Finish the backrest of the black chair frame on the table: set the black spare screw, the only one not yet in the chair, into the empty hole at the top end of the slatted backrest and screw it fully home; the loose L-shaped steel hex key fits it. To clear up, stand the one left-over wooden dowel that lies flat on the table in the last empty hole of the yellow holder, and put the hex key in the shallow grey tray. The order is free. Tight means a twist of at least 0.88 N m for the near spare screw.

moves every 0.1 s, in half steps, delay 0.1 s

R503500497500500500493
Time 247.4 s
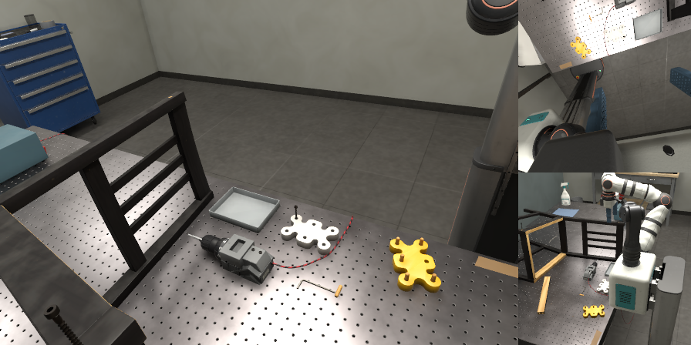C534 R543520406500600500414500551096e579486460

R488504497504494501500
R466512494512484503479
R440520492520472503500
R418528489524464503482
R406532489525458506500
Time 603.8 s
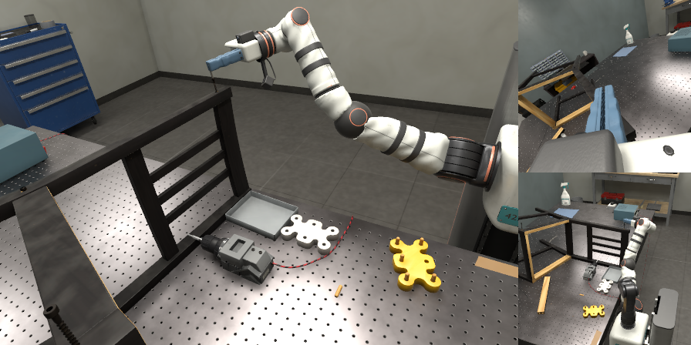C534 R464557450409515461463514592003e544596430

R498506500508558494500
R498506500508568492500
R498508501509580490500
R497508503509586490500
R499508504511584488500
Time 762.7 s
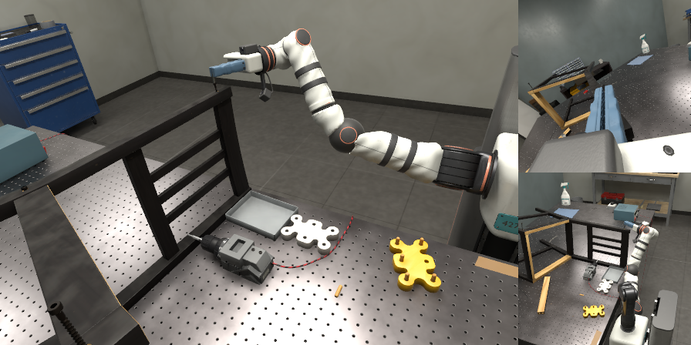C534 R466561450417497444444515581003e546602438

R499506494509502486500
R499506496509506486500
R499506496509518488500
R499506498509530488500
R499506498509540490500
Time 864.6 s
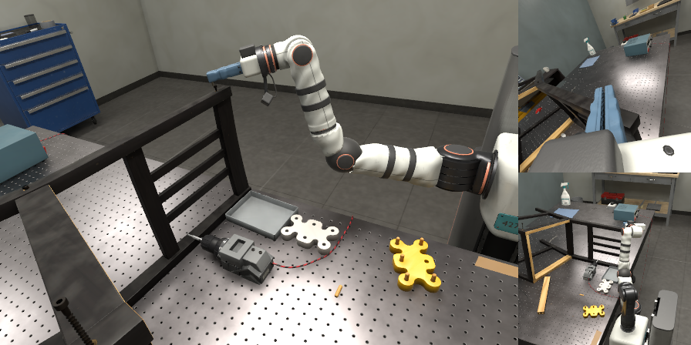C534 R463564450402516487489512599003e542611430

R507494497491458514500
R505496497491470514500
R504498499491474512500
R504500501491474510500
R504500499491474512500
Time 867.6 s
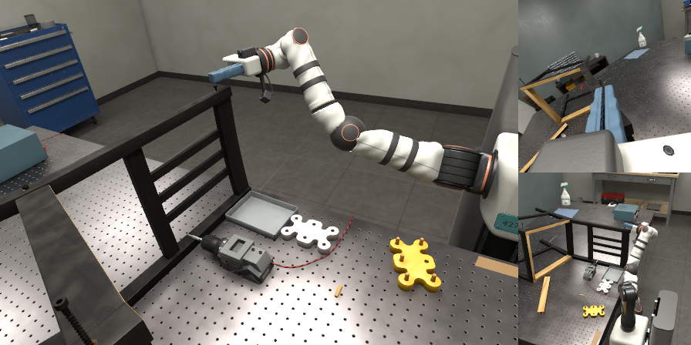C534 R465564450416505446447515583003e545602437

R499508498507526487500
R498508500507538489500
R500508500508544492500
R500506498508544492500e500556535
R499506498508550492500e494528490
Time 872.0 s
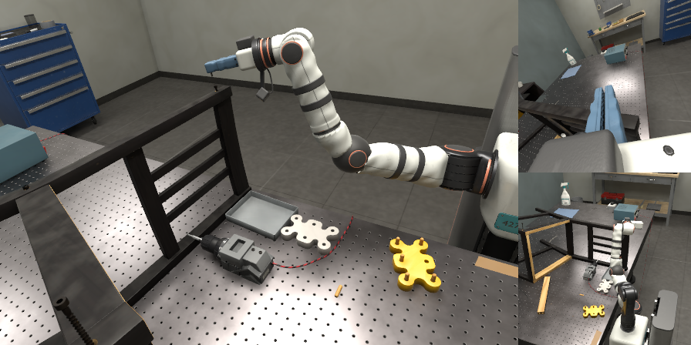C534 R463559452404519520521507597003e543605416

R502526499e500524500
R502516499e499516504
hold
hold
R505500497498488500500
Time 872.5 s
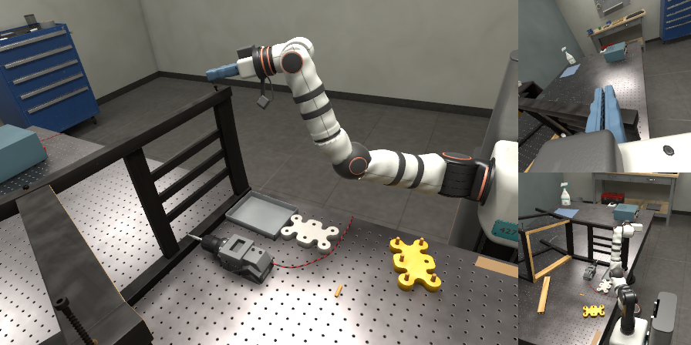C534 R463563451404519520521507597003e543608416

R505502495496470501500
R505500495492442508500
R505498495491418514500
R509496498490428516500
R511494498490452518500
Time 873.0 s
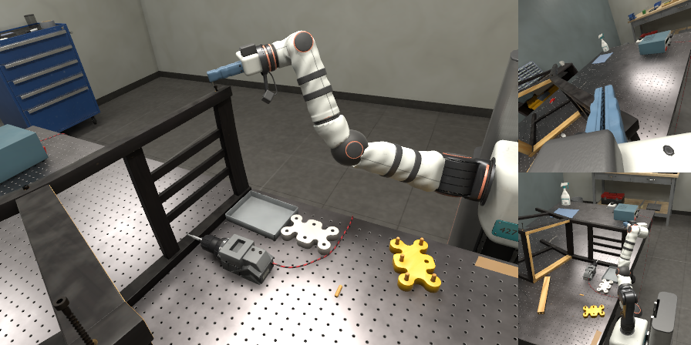C534 R464563451406511467469514594003e545604429

R507496496490466516500
R505498497491468514500
R504498501489468514500
R506498501489472512500
R506502499494488507500
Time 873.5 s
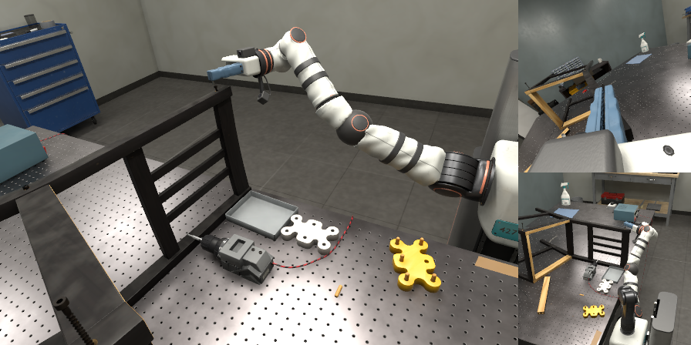C534 R464563451419495442442516580003e549599437

R507504496501502502500
hold
hold
hold
hold
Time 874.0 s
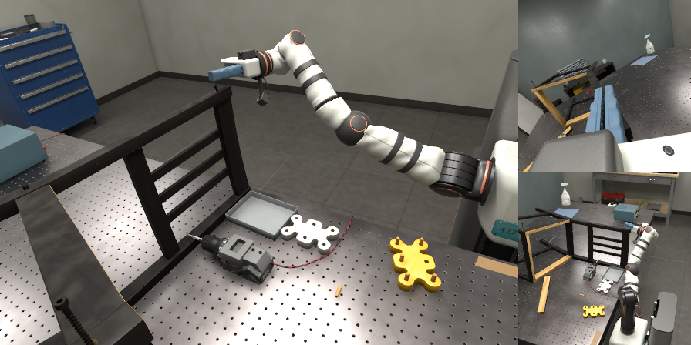C534 R465563450420493440440515579003e549600439

hold
hold
R503500495
hold
hold
hold
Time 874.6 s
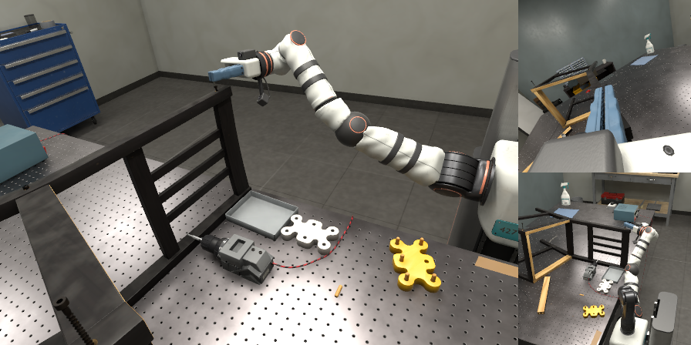C534 R465563450420494440440515579003e549600438

R503502497500502500500
R505504497500504500500
R505502497500504500500
R505502497502504499500
R504502499503504497500
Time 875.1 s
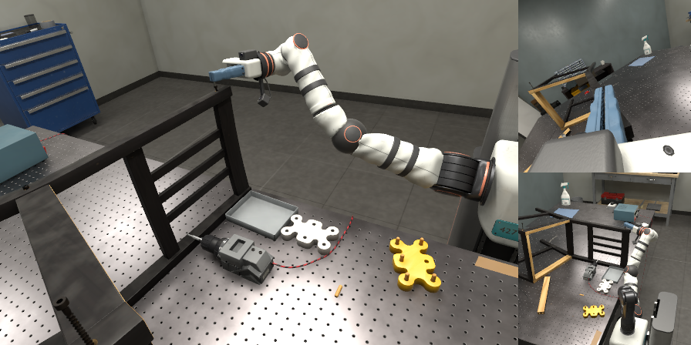C534 R465564450418493443443515580003e546605438

R504504499503504497500
R503504497503504495500
R503502497506504493500
R503500497
hold
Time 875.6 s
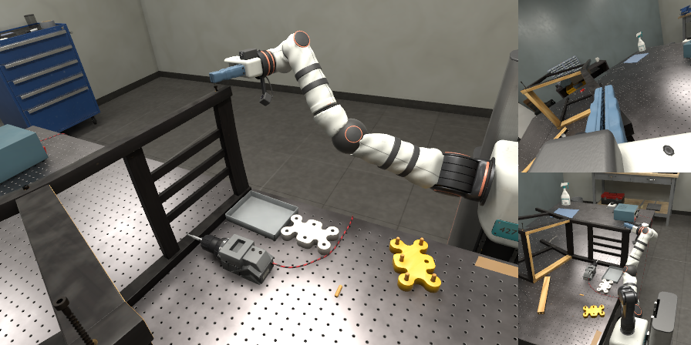C534 R465564450416499446446515583003e546604436

R503500497500500498500
hold
R503500497500500500500
hold
hold
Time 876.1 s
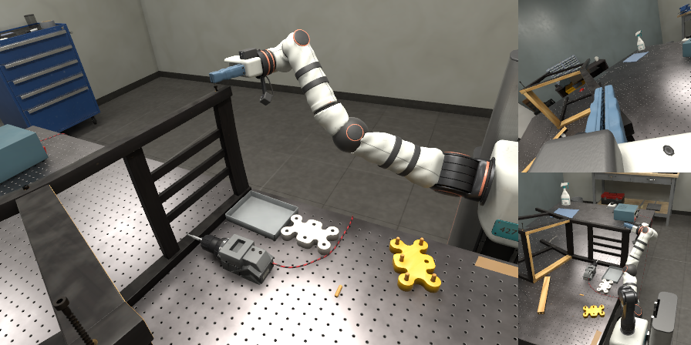C534 R465564450416500446447515583003e547603436

R503502497503502497500
R501504496506502493500
R499506494507502489500
R499506496507506489500
R499508496507518487500
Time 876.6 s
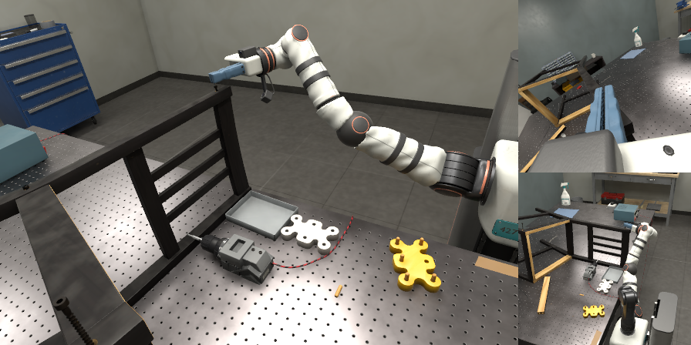C534 R465564450415506448449515585003e549599435

R499508498507530487500
R497508497509544490500
R499508498508554492500
R498508500508562492500
R498508500509574490500
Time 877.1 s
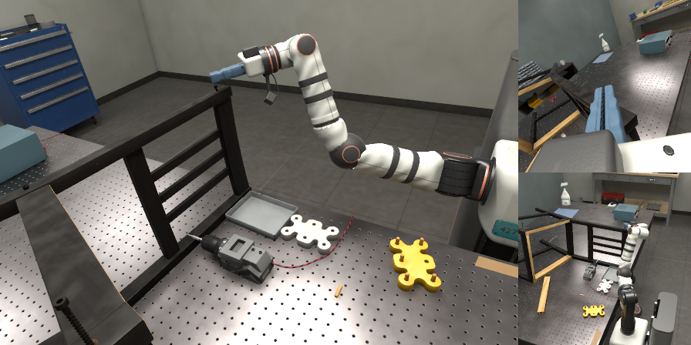C534 R464565450402515484486512598003e543609427

R498508501509582490500
R499510504509584490500
R500510502509578490500
R500508502506564491500
R500508502504554493500
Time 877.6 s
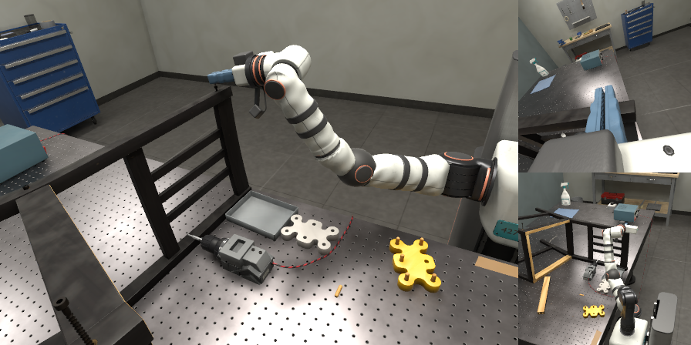C534 R464565452421521557559501581003e544607409

R500508500505546495500
R500506498505528497500
R500506498500508498500
R500508498498488501500
R499506496497472503500
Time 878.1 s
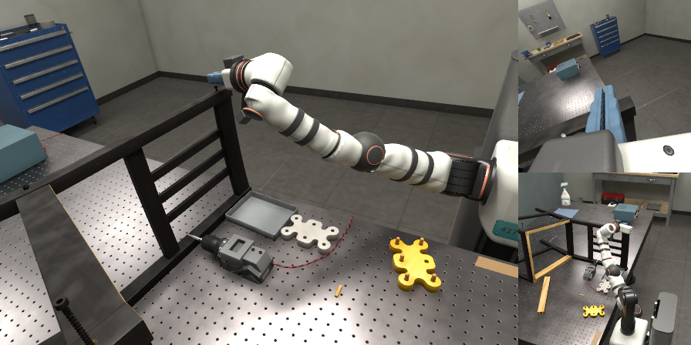C534 R465565452433522571572499569003e548599409

R499506496498466501500
R499506496496470501500
R501506496498474501500
R501506496498478501500
R501504496498488500500
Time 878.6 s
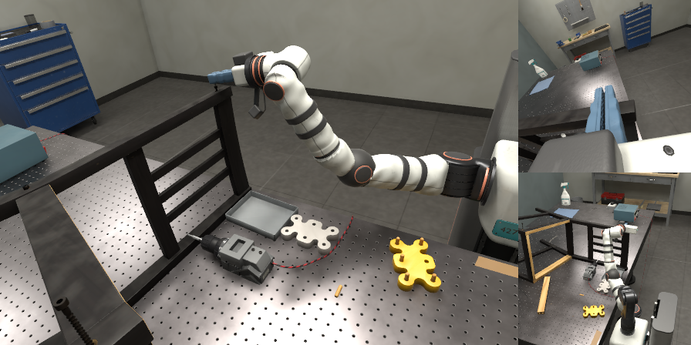C534 R464565451413520546548504588003e543611411

hold
hold
R501498496499498498500
R499492496498490500500
R499492496493456503500
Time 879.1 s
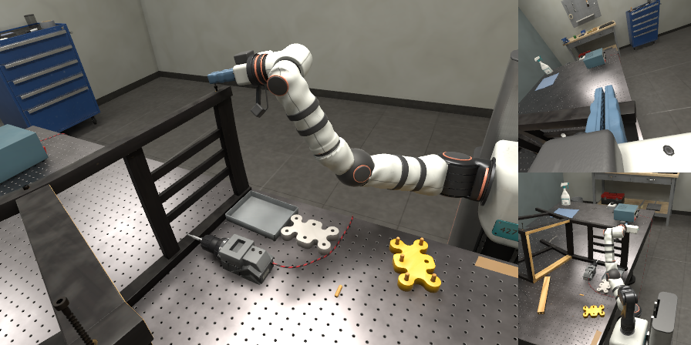C534 R464564451412521542544504590003e544609411

R497494493488420507500
R500494492489406512500
R505494495490406516500
R511494496490426518500
R511494496488450518500
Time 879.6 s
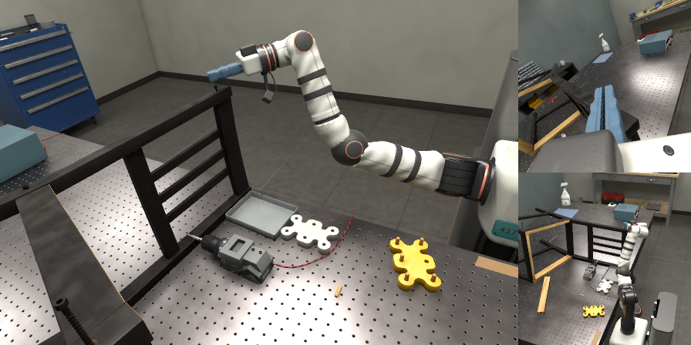C534 R464563450406511467468513594003e545604429

R507496496488464518500
R504498499488468516500
R503500503488468516500
R506500501491472514500
R506504499494488507500
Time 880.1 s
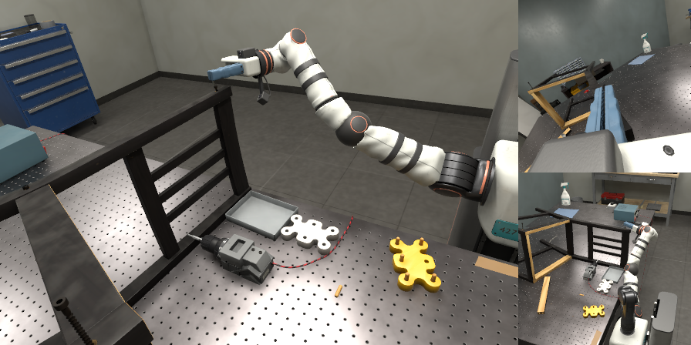C534 R464563450420494440440516579003e549600437

R507504496500502502500
hold
hold
hold
hold
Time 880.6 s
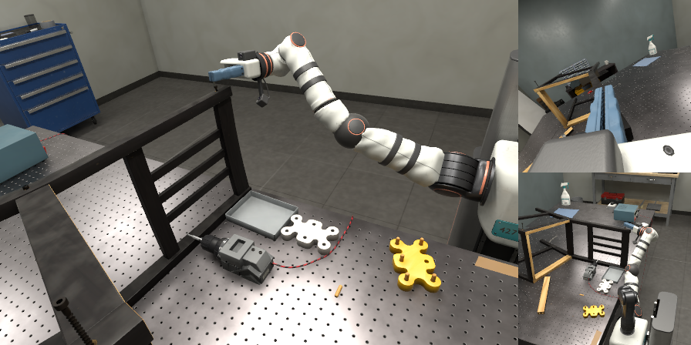C534 R465563450421491439439515577003e548602439

R502504499500502498500
R503504497500504498500
R505504497502506499500
R504504499502506499500
R504504499503504497500
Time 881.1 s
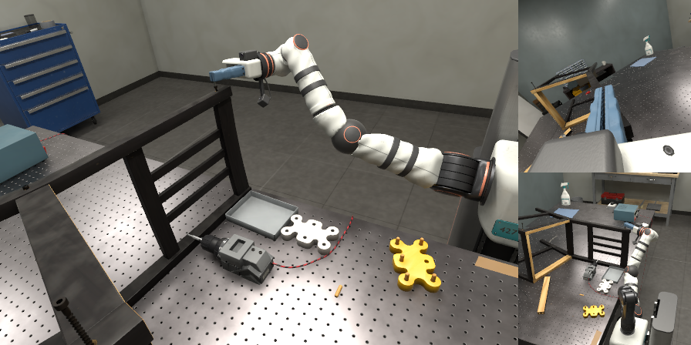C534 R465564450419492442442515580003e546606438

R504504499503504495500
R503504497505504495500
R503502497506504493500
hold
hold
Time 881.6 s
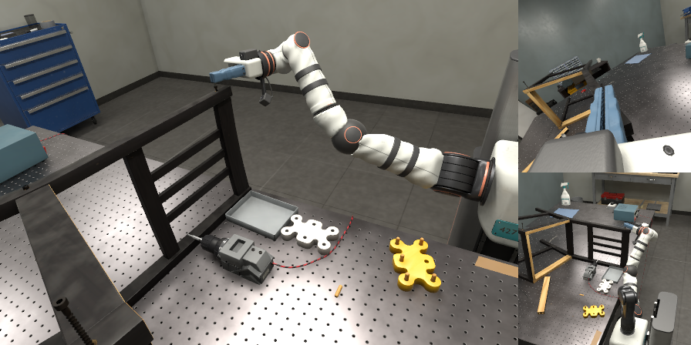C534 R465564450417498445445515582003e547604437

hold
R500504498503500495500
R501506496507502489500
R499506496509504488500
R499508496509506488500
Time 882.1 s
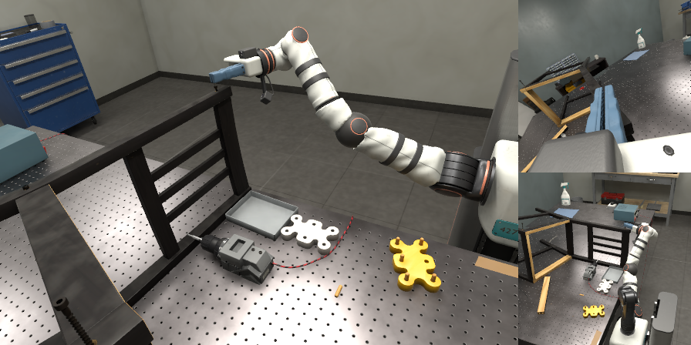C534 R465564450416504446447515584003e549598436

R499508496507516487500
R499508498507530487500
R499508498509544490500
R499508498508552492500
R499508498508558492500
